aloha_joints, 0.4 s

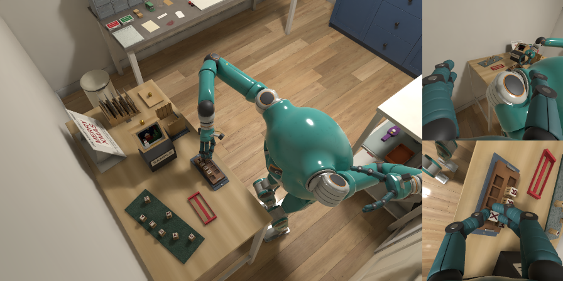R joints 100 88 -59 133 -73 65 -153, 402 -137 73, 13 44 -89, 70 59 39, 7, tips 0 -12 145, 12 7 144, -12 16 147. L joints -44 -4 133 129 4 92 -126, 0 302 311, 94 -32 -9, -32 -95 -2, 126, tips 0 75 145, 12 -74 147, -12 -74 147. Torso joints 404. Base. Camera 586 529 1245, -16 -53 -84, -94 33 -3
[-0.761, -0.074, 2.325, 2.246, 0.078, 1.602, -2.203, 1.00, 0.000, 0.075, 0.145, 0.012, -0.074, 0.147, -0.012, -0.074, 0.147, 1.741, 1.542, -1.028, 2.327, -1.278, 1.126, -2.674, 0.05, 0.000, -0.012, 0.145, 0.012, 0.007, 0.144, -0.012, 0.016, 0.147, 0.404, 0.000, 0.000, 0.000]

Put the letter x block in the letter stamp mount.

[-0.761, -0.074, 2.325, 2.245, 0.078, 1.602, -2.203, 1.00, 0.000, 0.075, 0.145, 0.012, -0.074, 0.147, -0.012, -0.074, 0.147, 1.721, 1.525, -1.039, 2.320, -1.296, 1.123, -2.702, 0.00, 0.000, -0.007, 0.143, 0.012, 0.008, 0.144, -0.012, 0.006, 0.144, 0.404, 0.000, 0.000, 0.000]
